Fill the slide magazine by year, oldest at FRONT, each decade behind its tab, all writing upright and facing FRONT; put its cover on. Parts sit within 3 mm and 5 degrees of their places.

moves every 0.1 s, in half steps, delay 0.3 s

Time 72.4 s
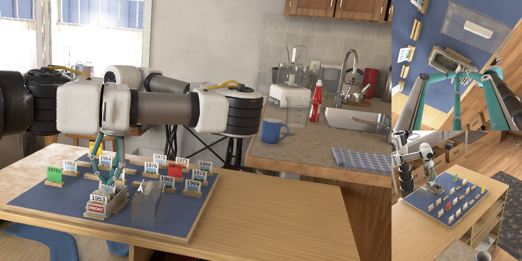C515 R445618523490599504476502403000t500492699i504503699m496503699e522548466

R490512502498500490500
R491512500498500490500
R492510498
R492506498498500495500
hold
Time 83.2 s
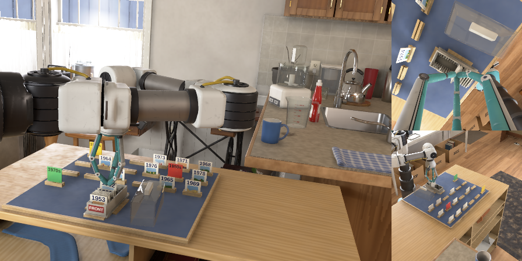C515 R445620525496600501479501402000t500492699i504503699m496503699e520547473

R493510501
hold
hold
hold
Rt500511496i486491494m513492494
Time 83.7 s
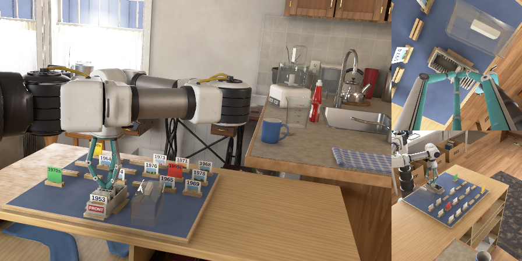C515 R444622525502600500479501402000t500492699i504503699m496503699e518546479

R497498496t500505499i494496498m506497498
Rt500499500i501500500m499500500
Ri501500500m499500500
R499498497t500499500i501501500m499501500
Rt500499500i502501500m498501500
Rt500496500i504502500m496502500
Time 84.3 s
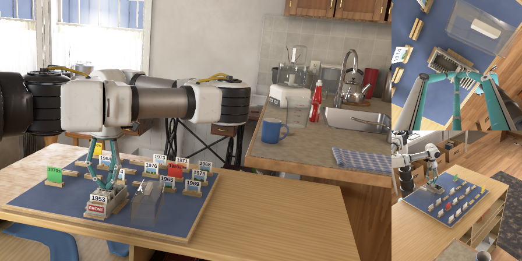C515 R444622525502600500479501402002t500490699i505504699m495503699e518546479

Rt500492500i508504500m491505500
Rt500495500
Rt500499500m494503500
Rt500501500i502501500m496502501
R499494497
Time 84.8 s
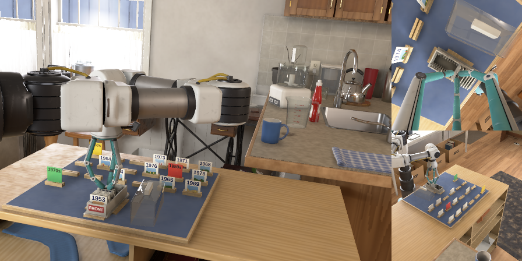C515 R444622525502600500479501402019t500482699i513508699m487508699e518546479

R498486499
R494480515
R490474537m501499500
R483478572
R476486602
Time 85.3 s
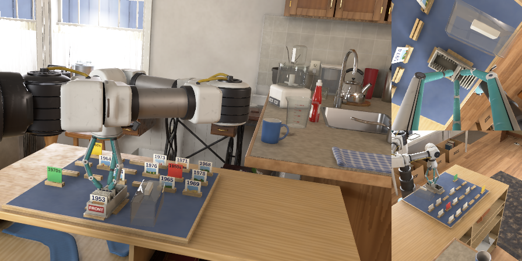C515 R444621525502600500479501402022t500483699i515509699m484510700e518546479

R472494623m501500500
R470498631500502500500
R470498631502502501500
R472498632
R472498632
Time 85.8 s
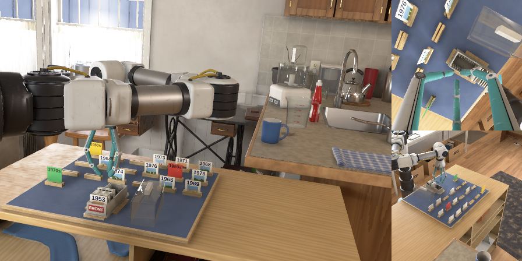C515 R439618546502600499479500402021t500483699i515509699m485509700e510546495

R472498632504500502500e434502579
R471498629e432500575
R472498627504502502500e425494574
R475500618
R478502603
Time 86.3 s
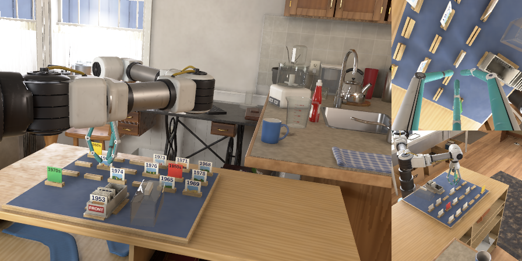C515 R434619571501600499478499402021t500483699i515509699m485509700e499547509

R484510575
R489516548
R494516524
R495510509502500501500
R498504499
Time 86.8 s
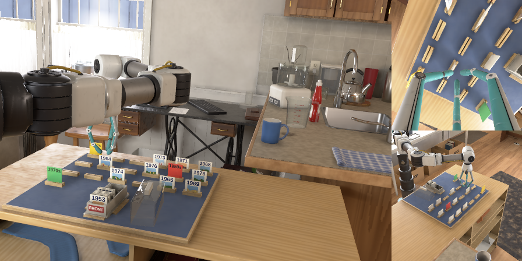C515 R429620594500600499478499403021t500483699i515509699m485509700e484546523

hold
hold
hold
hold
hold
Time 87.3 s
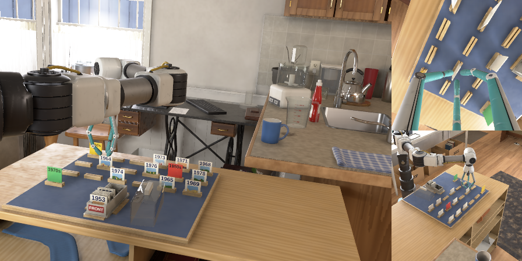C515 R428622596500600500478500403021t500483699i515509699m485509700e482547524

R500496496
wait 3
R500506496t500502500i499499500m501499500
R502516496t500505500i496498500m504497500
R502520496t500505500i496498500m504497500
R501516498t500505500i496498500m504497500
Rt500505500i496497500m505498500
Rt500505500i496497500m505498500
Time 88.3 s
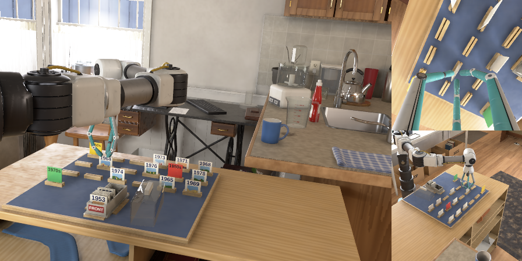C515 R429625596500600500478500403013t500488699i511507699m489506700e482548524

Rt500501500i496497500m505497500
Rt500499500i496497500m500499500
Ri495497500
R499494497t500504499i498498499m504497499
R499476497t500510497i492495496m511493496
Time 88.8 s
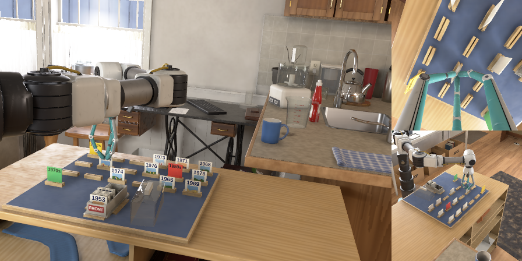C515 R429626596500600500478500403004t500491700i507505700m494504700e482548524

R499450493t500514494i486491492m517490492
R502420483t500515494i483489491m517489491
R505404464
R515418429i484490492
R525450396499502502500
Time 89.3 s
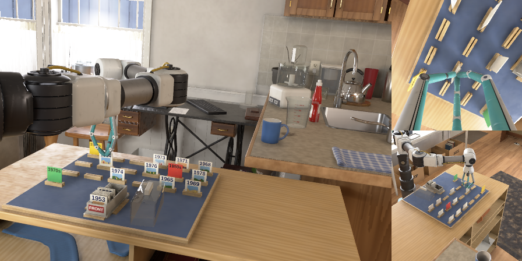C515 R429620595500600500478500403000t500492699i504503699m496503699e483547524

R531478372500500504500
R533492362500500509500
R533498359501500512500
R534498357501500512500
R533498359501500512500
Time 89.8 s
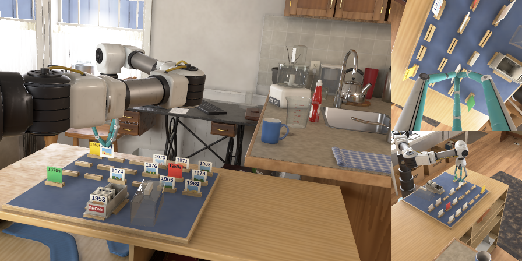C515 R433610579499600501477501403000t500493699i504503699m496503699e493545515

R533498359501500512500e575510377
R532498361500500509500e567514375
R531500363499500506500
R526502376
R523510395
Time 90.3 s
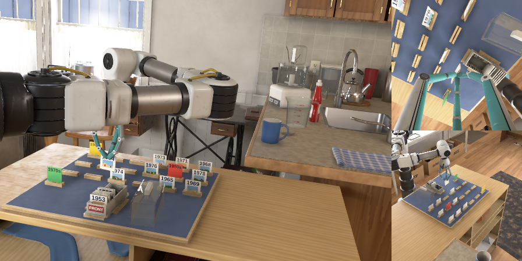C515 R441610548490599503477501403000t500493699i504503699m496503699e515547487

R515518427
R509526457
R504522479
R499514493
hold
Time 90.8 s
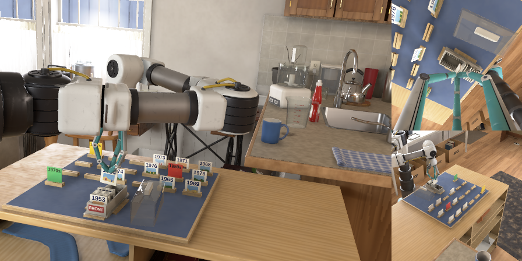C515 R445612529489599503477501403000t500493699i504503699m496503699e521548470

R499502497
hold
hold
hold
hold
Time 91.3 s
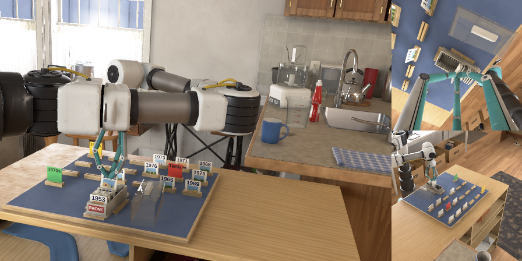C515 R446615527489599503477500403000t500493699i504503699m496503699e522548468

hold
R496498498
R496498500
hold
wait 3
R500500496501500503500e503508486
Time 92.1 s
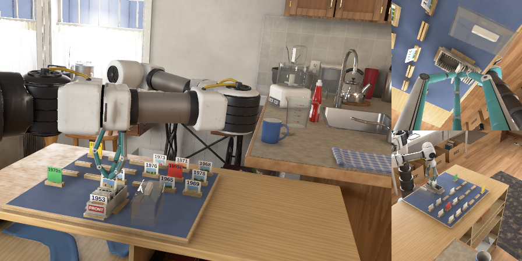C515 R446615527489599503477500403000t500493699i504503699m496503699e522548469

R501504494503500506500e506510471
R502508492504500509500e509514462
R501510494
R501510494
R503508495
R505504496
R502504496499500497500
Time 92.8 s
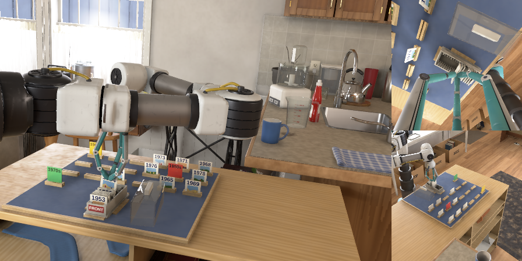C515 R446617527485599504477501403000t500493699i504503699m496503699e523549464

R496506498498500495500
R493510501497500492500
R490512502497500489500
R491512500498500487500
R489510499498500487500
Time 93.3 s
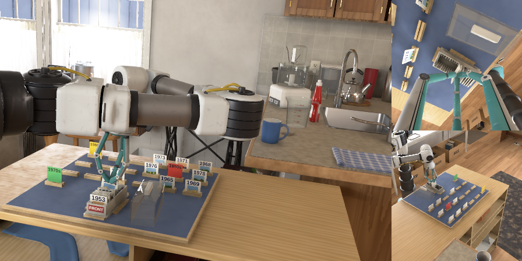C515 R446618526486599504477501403000t500493699i504503699m496503699e522549465

R488510501498500490500
R491510500498500490500
R494508499
hold
hold
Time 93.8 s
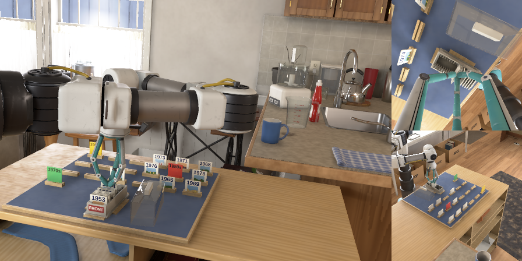C515 R445621527493600502477501403000t500493699i504503699m496503699e521548472

hold
hold
Rt500509497i490494495m511493495
Rt500502499i498498499m503498499
Rt500499500i501500500m499500500
Rt500499500i501500500m499500500
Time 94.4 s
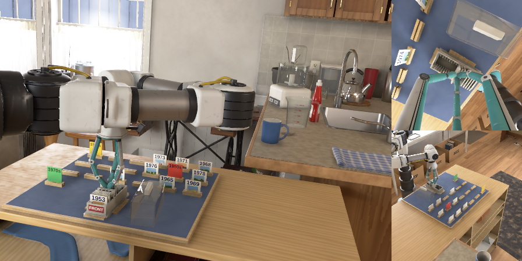C515 R445622527496600501477501403000t500492699i504503699m496503699e520547474

Rt500499500i501501500m498501500
Rt500498500i502501500m498501500
Rt500493500i508504500m493504500
Rt500493500i510505500m491504500
Rt500496500i510505501m494503500
